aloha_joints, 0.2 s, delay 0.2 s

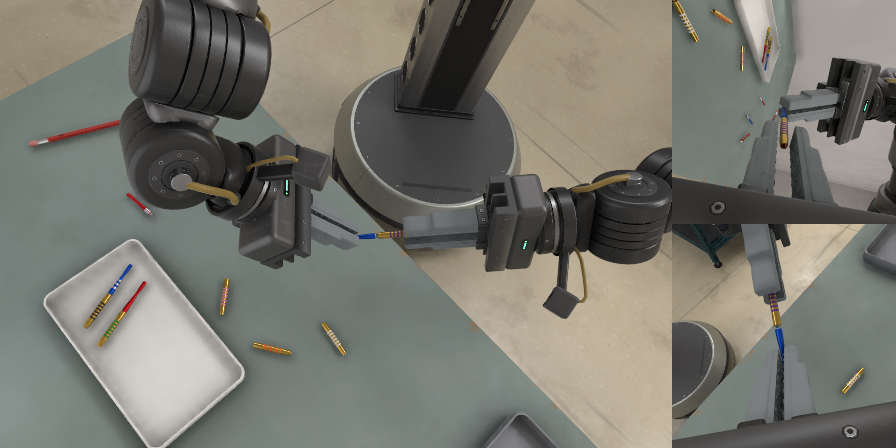R joints 111 36 -124 51 -57 73 -150, 649 -323 130, -1 75 -66, 100 6 5, 3. L joints 99 -10 -132 50 29 24 -158, 645 -250 140, 6 -96 -25, -15 -26 95, 13. Torso joints 572. Camera 875 -381 636, -42 9 -90, -4 99 11
[1.735, -0.183, -2.309, 0.878, 0.506, 0.421, -2.760, 0.11, 1.940, 0.633, -2.168, 0.894, -0.987, 1.266, -2.624, 0.03, 0.572]

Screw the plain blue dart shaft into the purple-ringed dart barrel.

[1.674, -0.121, -2.034, 0.930, 0.219, 0.474, -2.145, 0.11, 1.884, 0.824, -1.883, 1.152, -0.944, 0.932, -2.582, 0.00, 0.572]
